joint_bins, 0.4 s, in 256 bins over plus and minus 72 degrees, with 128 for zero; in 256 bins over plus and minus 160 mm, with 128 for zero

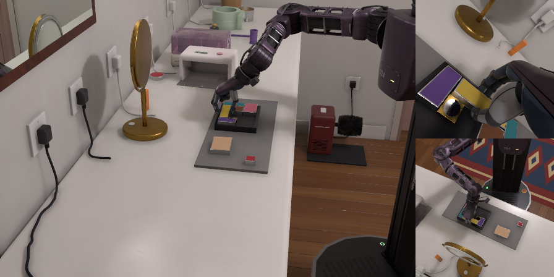R joints 86 50 -102 106 43 -71 89, 549 -199 40, 2 1 -100, 95 -32 2, 23, tips 12 22 104, 20 57 105, 5 57 105, -8 36 47, -18 35 43. Torso joints 595. Base. Camera 882 1332 735, -16 -88 -45, -98 17 1

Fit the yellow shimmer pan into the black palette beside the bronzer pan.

129 128 128 128 129 127 127 96 128 119 130 128 135 129 128 135 129 128 128 128 128 128 128 128 128 128 128
